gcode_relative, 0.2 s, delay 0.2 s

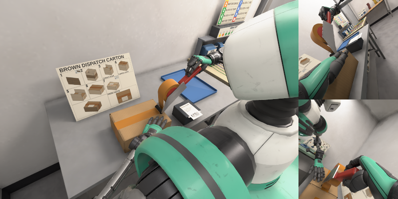R 412 -246 288, 5 72 -69, 6 69 72, 16, tips 15 30 124, 24 60 125, 7 61 124, -10 43 56, -22 42 51. L 312 7 58, 19 -27 -95, -49 81 -32, 30, tips 56 -104 74, 27 -143 96, 4 -154 101, -18 -144 98, -40 -123 85. Base. Camera 0 312 692, 59 -46 -66, -56 -83 7

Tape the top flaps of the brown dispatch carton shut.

T1 G91 G1 X-0.5 Y-2.3 Z1.3 A4.5 B-0.2 C-0.2 S0.5
T2 G91 G1 X0.0 Y0.0 Z0.0 A0.0 B0.0 C0.0 S15.0
T2 M100 (index) -0.5 1.2 0.9
